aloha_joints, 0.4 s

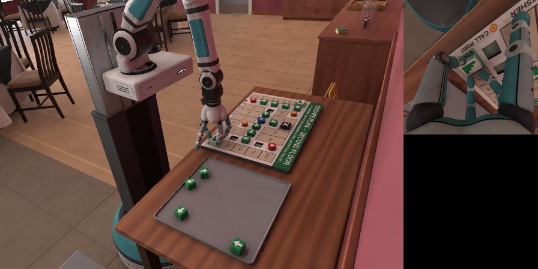R joints -13 32 140 -1 8 7, 372 70 46, 0 0 -100, 99 12 0, 38, tips 0 -27 147, 100 -33 140, 16 22 146, -16 22 146, -92 -30 144. Torso joints 746. Base. Camera 956 -676 689, -55 63 -55, 78 61 -9
[-0.219, 0.556, 2.438, -0.020, 0.144, 0.119, 0.24, 0.000, -0.027, 0.147, 0.100, -0.033, 0.140, 0.016, 0.022, 0.146, -0.016, 0.022, 0.146, -0.092, -0.030, 0.144, 0.746, 0.000, 0.000, 0.000]

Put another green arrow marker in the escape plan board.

[-0.035, 0.512, 2.413, -0.013, 0.215, -0.036, 0.28, 0.000, -0.030, 0.147, 0.109, -0.035, 0.133, 0.018, 0.025, 0.146, -0.017, 0.024, 0.147, -0.112, -0.036, 0.130, 0.746, 0.000, 0.000, 0.000]
